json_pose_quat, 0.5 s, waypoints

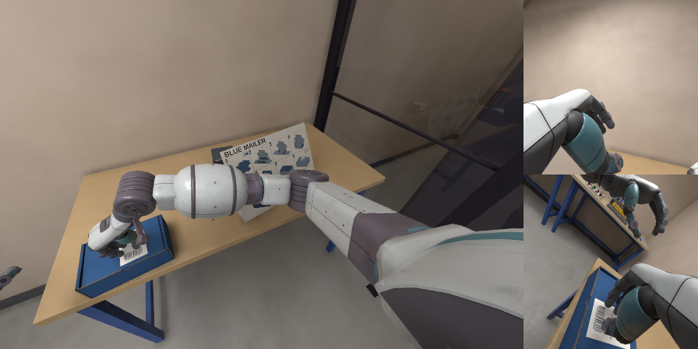R 547 216 115, 20 -1 -98, 10 99 1, 20, tips 21 40 153, 31 83 156, 6 77 154. L 526 417 247, 77 -46 -43, -63 -45 -63, 50, tips 21 -23 153, 30 -93 154, 5 -94 154. Base. Head -25 42. Camera 124 -35 661, 67 -31 -67, -42 -91 0
{"right": {"position": [0.547, 0.216, 0.115], "rotation": [0.099, 0.052, 0.994, -0.001], "gripper": 0.020, "thumb": [0.021, 0.040, 0.153], "index": [0.031, 0.083, 0.156], "middle": [0.006, 0.077, 0.154]}, "left": {"position": [0.526, 0.417, 0.247], "rotation": [0.063, -0.669, 0.518, -0.529], "gripper": 0.050, "thumb": [0.021, -0.023, 0.153], "index": [0.030, -0.093, 0.154], "middle": [0.005, -0.094, 0.154]}, "base": [0.000, 0.000, 0.000], "head": [-0.436, 0.732]}

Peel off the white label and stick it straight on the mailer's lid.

{"right": {"position": [0.558, 0.150, 0.200], "rotation": [0.043, 0.147, 0.988, 0.023], "gripper": 0.038, "thumb": [0.021, 0.030, 0.153], "index": [0.030, 0.087, 0.154], "middle": [0.006, 0.087, 0.154]}, "left": {"position": [0.525, 0.417, 0.247]}}
